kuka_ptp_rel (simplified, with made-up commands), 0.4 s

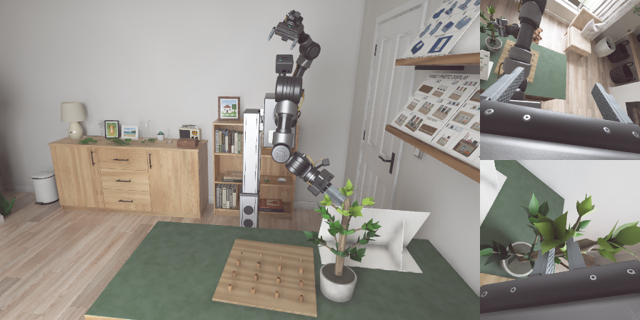R joints 3 119 -98 118 59 -17 -141, 264 -719 1166, 77 -35 -54, 25 -60 75, 20. L joints 154 -7 -38 77 -59 44 158, 29 -176 1753, -32 -74 -59, -93 13 35, 110. Torso joints 912. Base. Camera -5 -1763 1627, -10 95 -29, 99 10 1

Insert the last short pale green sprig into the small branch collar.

R: PTP_REL {A1 1.06, A2 2.52, A3 -5.77, A4 3.43, A5 4.48, A6 2.31, A7 -2.60}
L: PTP_REL {A1 0.03, A2 0.05, A3 0.13, A4 0.14, A5 -0.02, A6 -0.07, A7 0.14}
